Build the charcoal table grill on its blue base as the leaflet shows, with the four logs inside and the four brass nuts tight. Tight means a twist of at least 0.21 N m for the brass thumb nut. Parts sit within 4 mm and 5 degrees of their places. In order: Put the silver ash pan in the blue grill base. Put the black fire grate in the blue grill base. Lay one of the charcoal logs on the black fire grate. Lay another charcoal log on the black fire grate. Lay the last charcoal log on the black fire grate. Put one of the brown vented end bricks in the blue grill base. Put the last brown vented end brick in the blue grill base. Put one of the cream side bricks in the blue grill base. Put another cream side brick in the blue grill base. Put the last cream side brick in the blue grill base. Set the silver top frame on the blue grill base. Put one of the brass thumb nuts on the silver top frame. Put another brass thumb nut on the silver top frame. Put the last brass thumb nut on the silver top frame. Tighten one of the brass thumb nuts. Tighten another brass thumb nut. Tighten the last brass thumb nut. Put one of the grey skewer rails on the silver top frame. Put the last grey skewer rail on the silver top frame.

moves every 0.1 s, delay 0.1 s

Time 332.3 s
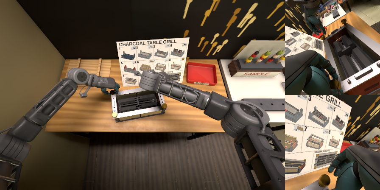C566 R525667337502600502568497574038t515521624i524574626m506573625r490541566e586605272 L458675330503600500403503477025t522473624i525433626m505435625r489456555e390617250 E501566

R510489450499472500500 L500486497500498500500t495508500i499494500m501491500r500501505
R510501446499470500500e551491476 L502478486500492500500t495504500m501495501r500501505
R510510448499471500500e545491475 L506474471500484500500r500501505
R507517462499478500500 L507479457500476501500i499500500m501500500r500501505
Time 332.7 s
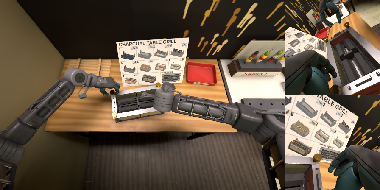C566 R529665316501600502532497595038t515521624i524574626m506573625r490541566e607601263 L459667324503600501406503465039t516480624i524427626m505426625r490458562e383614244 E501566

R504521476499487500500 L509489449500471500500t499500500r500501504
R502520489500494500500 L510501447500470499500
R501517495500496500500 L511509449500472499500
R501509499500490500500 L509515462500479499500
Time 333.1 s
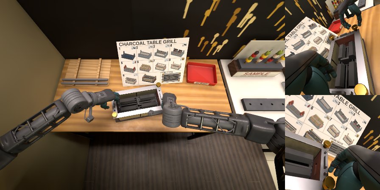C566 R531673309501600502520498598038t515521624i524574626m506573625r490541566e611603259 L462665305502600502425503434038t515480624i524427626m506426625r490459565e375612232 E501566

R501503500500480500500 L505519478500486500500
R501500501500466500500e522479491 L502519490500493500500
R500500500499455500500 L502516495500496500500
R501499501499451501500 L500509499500491500500
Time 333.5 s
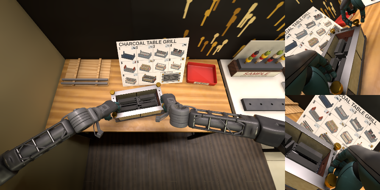C566 R531675309501600502474498597038t515521624i524574626m506573625r490541566e618596255 L464673296503600502439504421038t515480624i524427626m506426625r490459565e375616222 E501566

R501500500499451501500e513467501 L500504500500484500500
R501499501500460501500 L500500501500481500500
R500498502500472501500 L500500501500481500500
R499500500499479501500 L500500500500482500500
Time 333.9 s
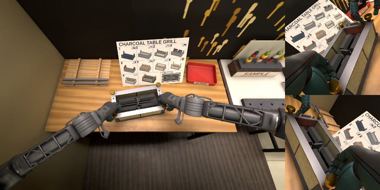C566 R531674309499600501426498567038t515520624i524574626m506573625r490541566e622584257 L464673297502600503460503408038t515480624i524427626m506426625r490459565e379622219 E501566

R499500500500480500500 L500500499500482500500
R501500501500480500500 L501499500500482501500
R501499501500481500500e486474517 L500500500500483501500
R501499502500483500500e494491507 L500500501500485500500
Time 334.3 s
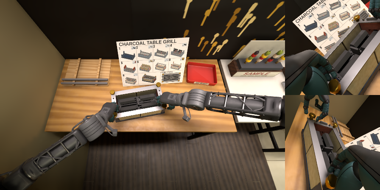C566 R531674309498600501410498543038t515521624i524574626m506573625r490541566e617573263 L464673297502600503485503401038t515480624i524427626m506426625r490459565e386629216 E501566

R500501500500483500500 L500501500500485500500
R500501499499483500500e504522493 L500501499500485500500
R500499499499483500500 L501500500500485501500
R499500499500483500500e501523494 L500500500500485501500
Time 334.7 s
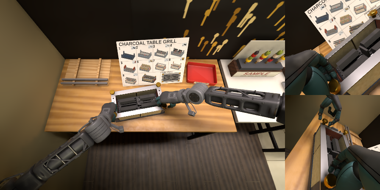C566 R531674309498600500403498523038t515521624i524574626m506573625r490541566e617577263 L464673297502600503505503400038t515480624i524427626m506426625r490459565e390633215 E501566

R500500500500475500500e497531495 L501500500500478500500
R501501500500462500500e487533502 L500500500500466500500
R501500501500453500500 L501500500500461500500
R499499501500449500500 L501500500500463501500
